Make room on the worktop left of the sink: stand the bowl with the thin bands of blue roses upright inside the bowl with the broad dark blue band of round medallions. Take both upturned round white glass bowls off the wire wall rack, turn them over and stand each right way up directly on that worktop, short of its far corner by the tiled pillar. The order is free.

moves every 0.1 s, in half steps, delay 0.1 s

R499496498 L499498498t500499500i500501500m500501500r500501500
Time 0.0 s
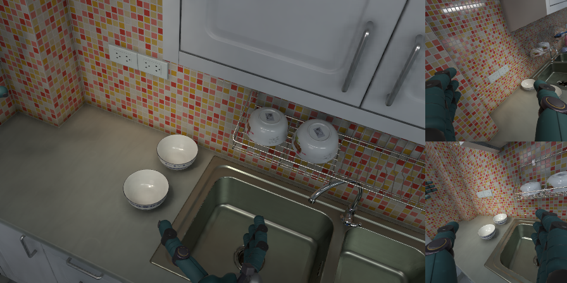C545 R517718383482508598595526516202t500381732i537616735m500616735r463616735e522604271 L358671485584507554547538421202t500620732i537383734m500383734r463383734e282567382

L513504499498498501500t500494500i500506500m500506500r500506500
L533516500493496502500t500488500i500512500m500512500r500512500
L561528502488494505500t500492500i500503500m500503500r500503500
L581540505486492509500t500497501i500501500m500501500r500501500
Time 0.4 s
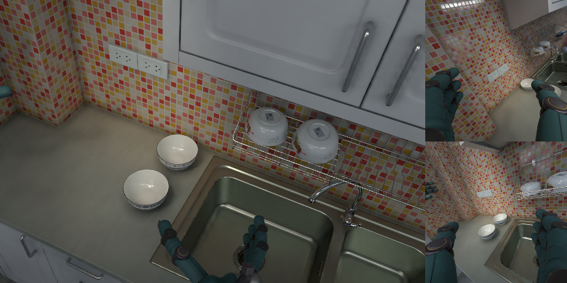C545 R517718383482508598595526516202t500381732i537616735m500616735r463616735e522604271 L362673485583510555548536420190t500611732i537392735m500392735r463392735e283567383

L595546506483490510500t500502500i500502500m500502500r500502500
L598550505481488510500t500499500
L599552505479488509500t500497499i500504500m500504500r500504500
L598552505479488511500t500496500i500502500m500502500r500502500
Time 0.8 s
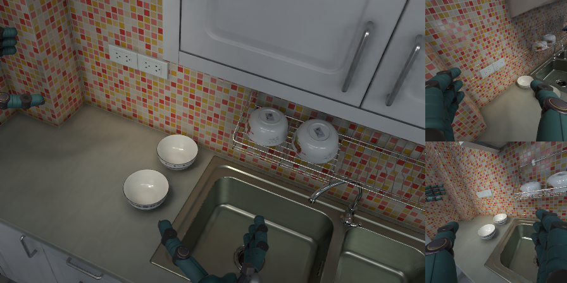C545 R517718383482508598595526516202t500381732i537616735m500616735r463616735e522604271 L381683487579521558551530420187t500610733i537394735m500394735r463394735e289568387

L599550505481488512500t500498501
R498496500 L599550505480488514500t500492502i500505501m500505501r500505501
L601550506481488512500t500500499i500500499m500500499r500500499
L599550507481488512500t500495501i500503501m500503501r500503501
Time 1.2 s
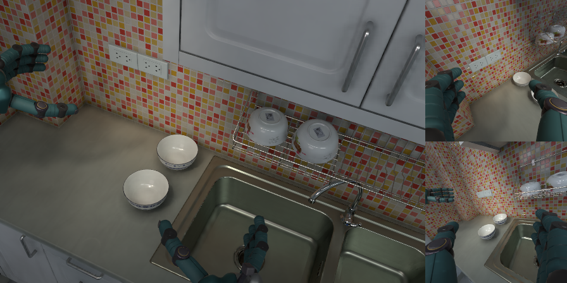C545 R517718383482508598595526515202t500381732i537616735m500616735r463616735e522604271 L401695489573534560555523420179t500605733i537398735m500398735r463398735e299569394

L599552505481488512500t500504498i500498499m500498499r500498499
L599550505481488512500t500502499e600510528
L599550507481488512500e611512525
L601550508481488512500
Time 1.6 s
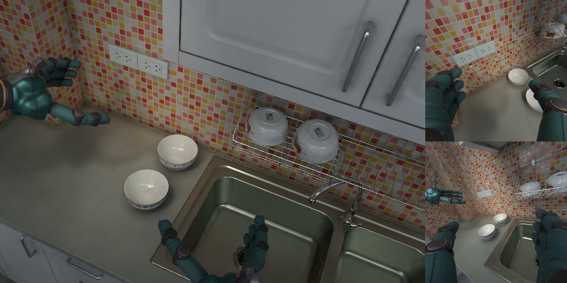C545 R517718383482508598595526515202t500381732i537616735m500616735r463616735e522604271 L421706491566546559560516421181t500606732i537397735m500397735r463397735e315572401

L599550507481488512500
L599550507481488512500
L599550507481486512500
L601550508483488512500
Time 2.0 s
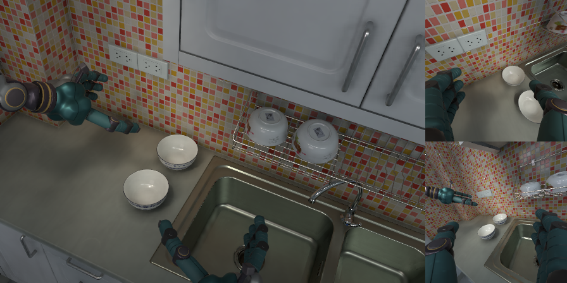C545 R517718383482508598595526515202t500381732i537616735m500616735r463616735e522603271 L441718493558559556564509424182t500607732i537396734m500396734r463396734e336576405

L601548508483488510500
L599550509483488510500
L601550510483486510500
L601550510485488511500
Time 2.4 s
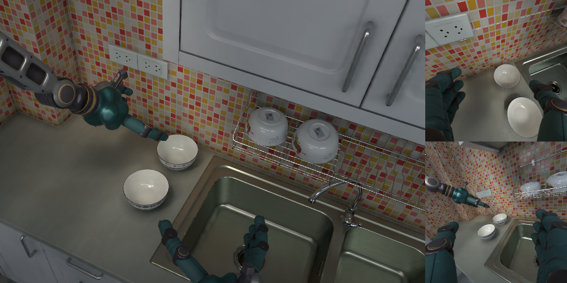C545 R517718383482508598595526515202t500381732i537616735m500616735r463616735e522603271 L462730495550570551570503428182t500607732i537396734m500396734r463396734e360582404

L599552509487488511500
L590560511487490509500
L575570512492492506500
L552578516497494503500
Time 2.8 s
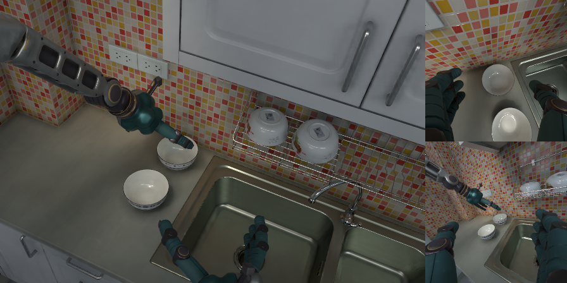C545 R517718383482508598595526515202t500381732i537616735m500616735r463616735e522603271 L481742498541579545574499433182t500607732i537396734m500396734r463396734e388594398

L529578515501496502500
R494496499 L517566514
L506544508
L500518502
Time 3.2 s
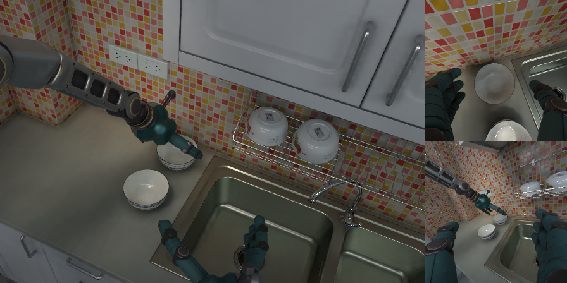C545 R517718383482508598595526515202t500381732i537616735m500616735r463616735e522603271 L487758501538581544576500435182t500607732i537396734m500396734r463396734e401610398

L496500499
hold
hold
hold
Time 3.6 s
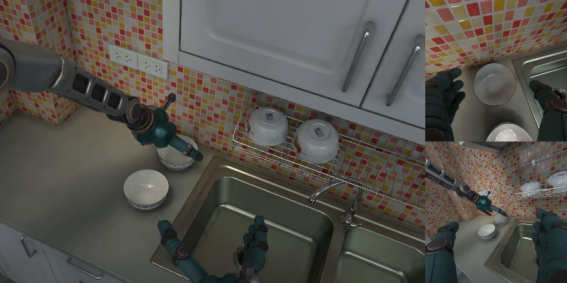C545 R517718383482508598595526516202t500381732i537616735m500616735r463616735e522603271 L488759501539580546576500435182t500607732i537396734m500396734r463396734e402612399

R498496500
L496494501
L494494501
hold
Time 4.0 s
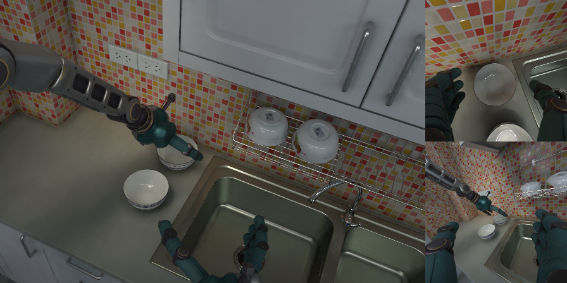C545 R517718383482508598595526516202t500381732i537616735m500616735r463616735e522603271 L487759501539580546576500435182t500607732i537396734m500396734r463396734e402612399

hold
hold
L500514502
L503534505
L506554508
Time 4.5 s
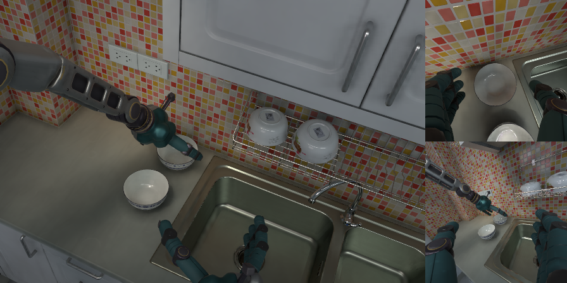C545 R517718383482508598595526516202t500381732i537616735m500616735r463616735e522603271 L487759501539580546576500435182t500607732i537396734m500396734r463396734e401612400

L510554511500500498500
L507546506
L503532505
L500512502
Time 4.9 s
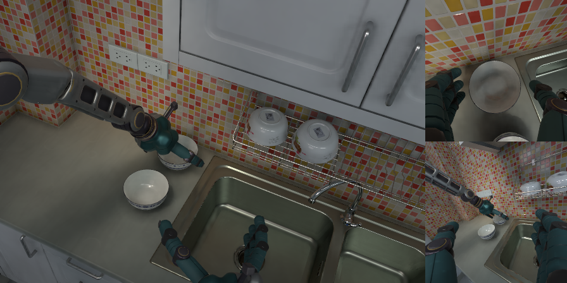C545 R517718384482508598595527516202t500381732i537616735m500616735r463616735e522603271 L489771503539581545576500435182t500607732i537396734m500396734r463396734e404623403

L498502500
L499494498500500498500
hold
hold
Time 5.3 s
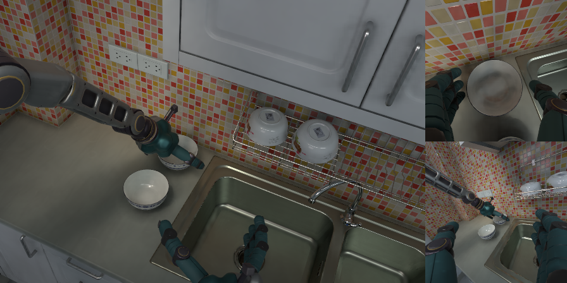C545 R517718383482508598595526516202t500381732i537616735m500616735r463616735e522603271 L490773504539580545576500435182t500607732i537396734m500396734r463396734e404625404

Lt500491502m500510502
Lt500486504
Lt500486504m500510502
Lt500486503m500510501
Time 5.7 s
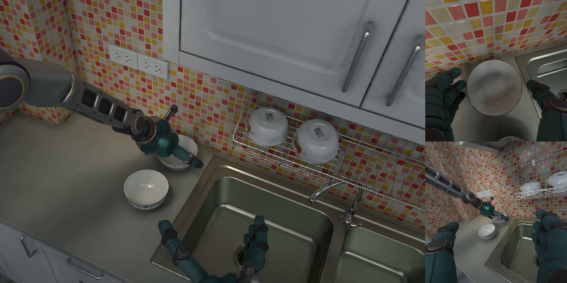C545 R517718383482508598595526516202t500381732i537616735m500616735r463616735e522603271 L490773503539580545576500435165t500598734i537396734m500405736r463396734e404625404

Lt500486502m500510501
Lt500486502m500510501
Lt500486502m500510501
Lt500486502
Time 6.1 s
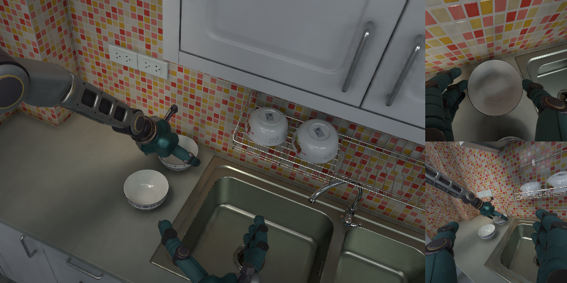C545 R517718383482508598595526516202t500381732i537616735m500616735r463616735e522603271 L490773503539580545576500435147t500586737i537396734m500411737r463396734e403625404

Lt500486502
Lt500486501
Lt500486501
Lt500486501
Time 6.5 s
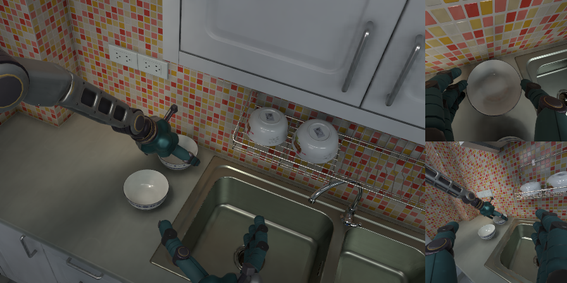C545 R517718383482508598595526516202t500381732i537616735m500616735r463616735e522603271 L490773503540580545576499435146t500583738i537396734m500409736r463396734e403625404

hold
L496484499
L495464495
L492434490
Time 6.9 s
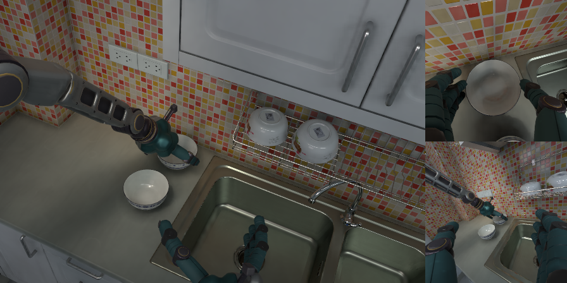C545 R517718383482508598595527516202t500381732i537616735m500616735r463616735e522603271 L489772503540580545576499435146t500580738i537396734m500407736r463396734e403624404

L490406481500502500500
L481398467
L468412443
L456444417
